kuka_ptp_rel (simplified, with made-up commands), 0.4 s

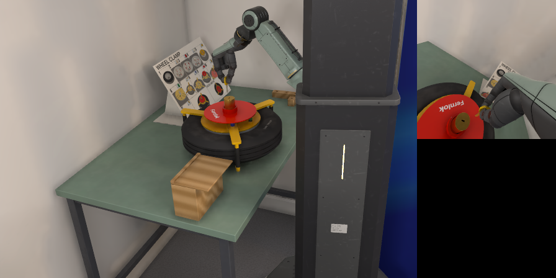R joints -60 1 133 2 -97 -3, 275 397 1015, 1 0 -100, 43 90 1, 0, tips 19 46 148, 22 65 150, 8 54 76, -14 52 67. Torso joints 723. Base. Camera -1329 93 1647, 86 21 -47, 19 -98 -8

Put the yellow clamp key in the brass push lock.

PTP_REL {A1 -3.99, A2 -2.74, A3 3.46, A4 -2.42, A5 -0.66, A6 2.86}
